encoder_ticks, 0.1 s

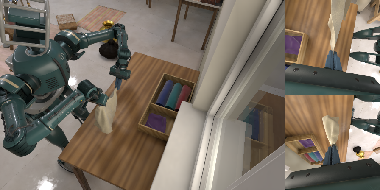R joints 103 38 -82 108 113 -80 -23, 406 -50 300, -2 39 -92, -100 -8 -1, 2. L joints 90 56 -80 117 106 -78 151, 400 139 230, 0 -41 -91, -100 1 0, 2. Torso joints 373. Base. Camera 793 -562 1102, -21 62 -76, 92 38 6
3217,2480,1110,3273,3330,1141,1791,2,3071,2682,1140,3378,3255,1162,3762,2,373,0,0,2048

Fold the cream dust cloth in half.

3192,2504,1112,3303,3317,1180,1800,3,3116,2652,1133,3369,3248,1085,3796,3,373,0,0,2048
